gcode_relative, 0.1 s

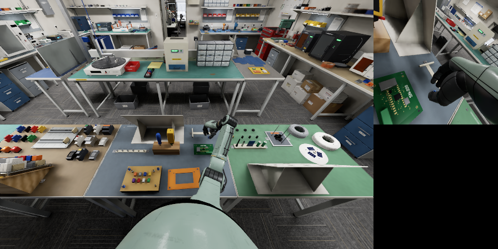R 727 -166 81, 0 1 -100, 86 51 0, 23, tips 20 35 149, 31 77 150, 9 77 150, -14 49 80. Base. Head 0 45. Camera 112 0 811, 71 0 -71, 0 -100 0

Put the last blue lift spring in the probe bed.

G91 G1 X12.4 Y-8.3 Z-6.9 A-0.5 B0.3 C-0.3 S23.6
